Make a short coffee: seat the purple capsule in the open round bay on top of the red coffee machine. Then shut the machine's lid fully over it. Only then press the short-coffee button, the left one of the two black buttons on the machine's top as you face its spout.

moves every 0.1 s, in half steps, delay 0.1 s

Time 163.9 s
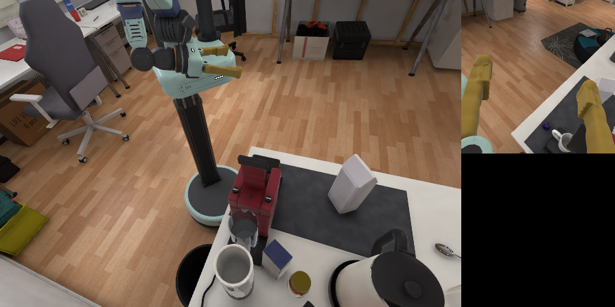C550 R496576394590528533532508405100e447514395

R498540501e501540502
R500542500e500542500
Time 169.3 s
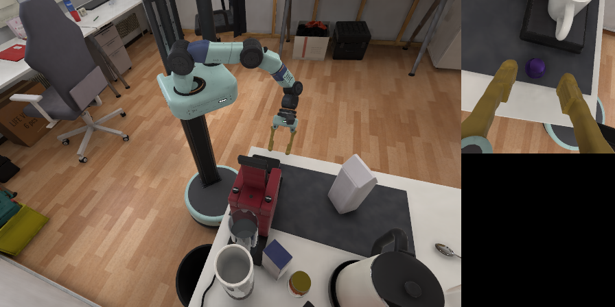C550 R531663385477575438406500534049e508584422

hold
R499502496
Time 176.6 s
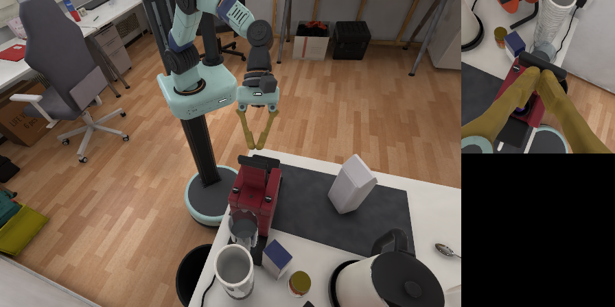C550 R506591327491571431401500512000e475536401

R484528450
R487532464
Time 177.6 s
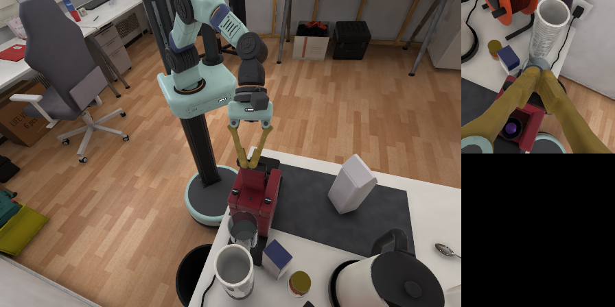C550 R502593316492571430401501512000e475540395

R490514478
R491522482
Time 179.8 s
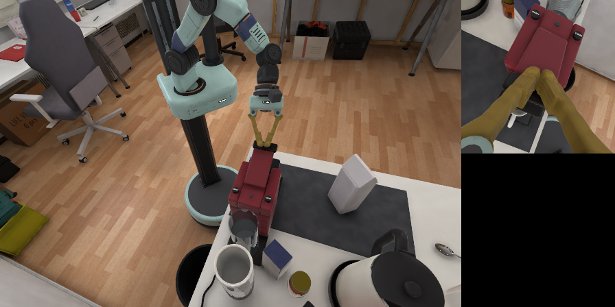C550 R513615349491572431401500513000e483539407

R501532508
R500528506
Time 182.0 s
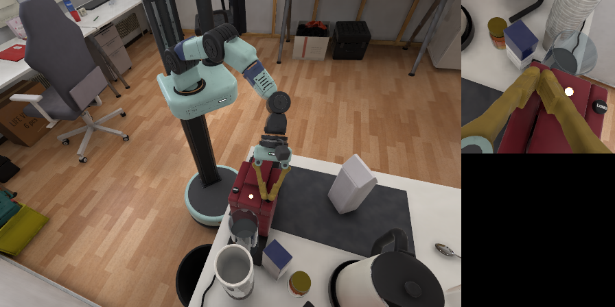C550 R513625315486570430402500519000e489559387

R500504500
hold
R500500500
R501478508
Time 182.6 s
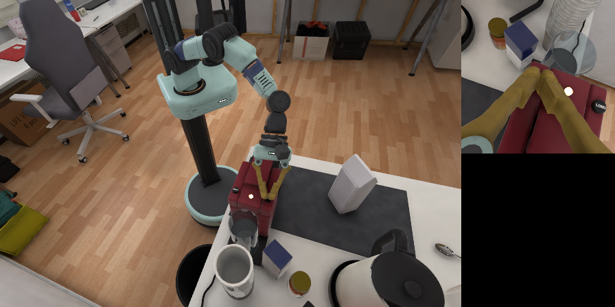C550 R513624316487570430402500519000e489558388

R513428564500502500540
R514428574500502500540
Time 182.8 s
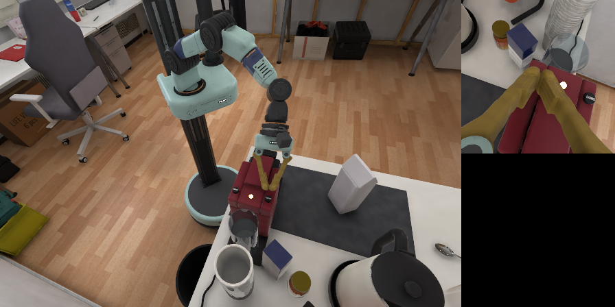C550 R514617320487570430402500519000e487552391

R513434572501500502540
R511450558501500502540
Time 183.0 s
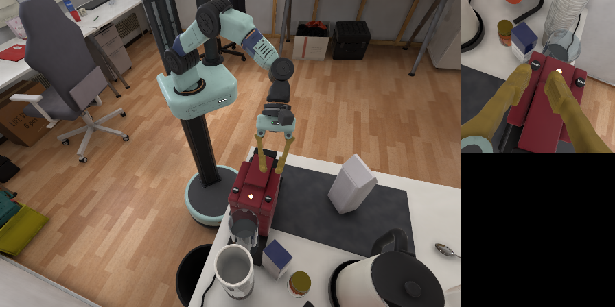C550 R516609328487570430402501519032e486546397

R506466540503502501540
R503484520503502501540
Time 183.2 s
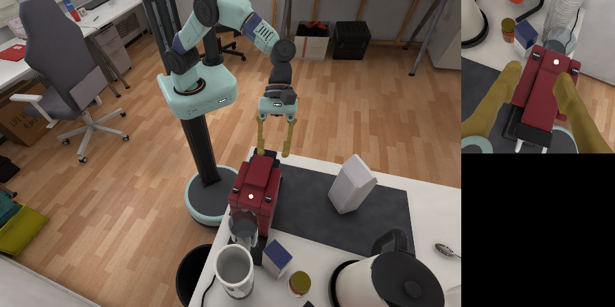C550 R517603335487570430402500519040e485543401

R500494506500500500540
R500500500500500500540
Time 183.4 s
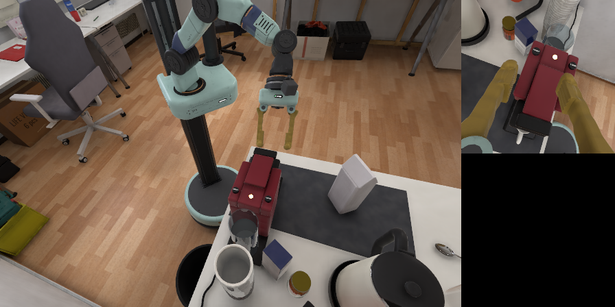C550 R518601337486570430402500519059e484542403

R499500498500500500520
hold
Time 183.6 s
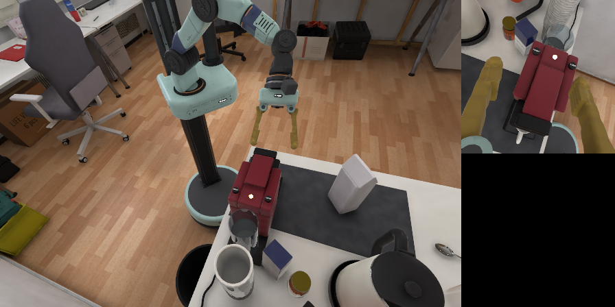C550 R518601337487570430402500519080e484541403

hold
hold
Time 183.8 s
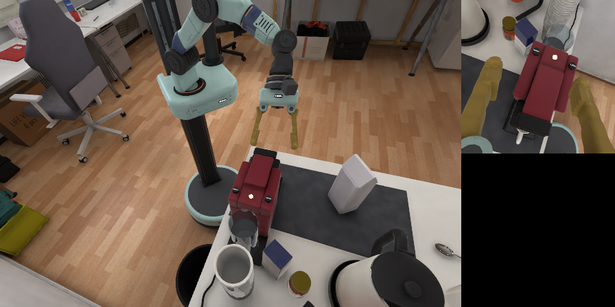C550 R517601337487570430402500519086e484541403

hold
hold
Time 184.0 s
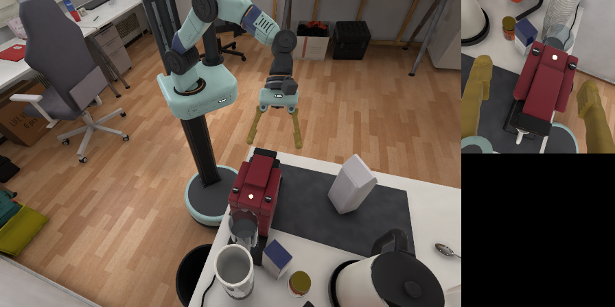C550 R517601337487570430402500519100e484541403

hold
hold
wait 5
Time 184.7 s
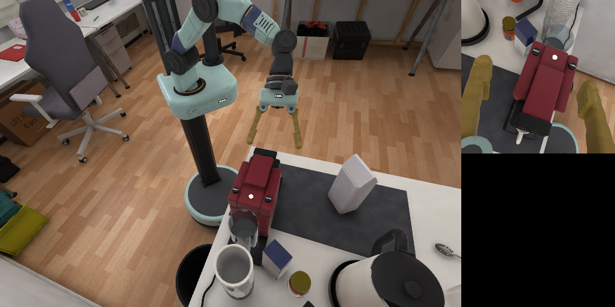C550 R517601337487570430402500519100e484541403

hold
hold
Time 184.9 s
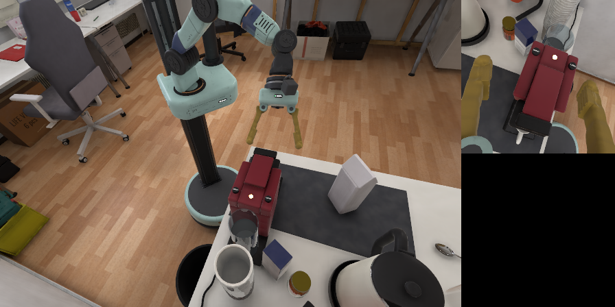C550 R517601337487570430402500519100e484541403

hold
hold
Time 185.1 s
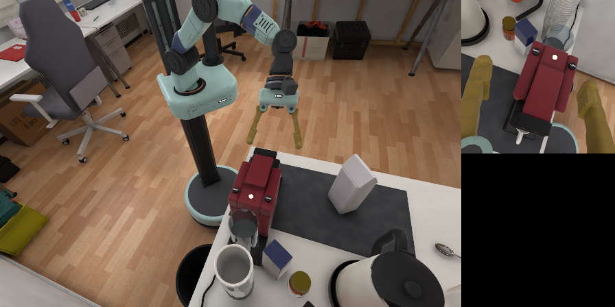C550 R517601337487570430402500519100e484541403

hold
hold
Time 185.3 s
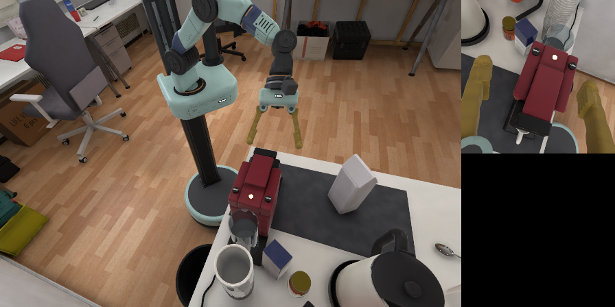C550 R517601337487570430402500519100e484541403

done
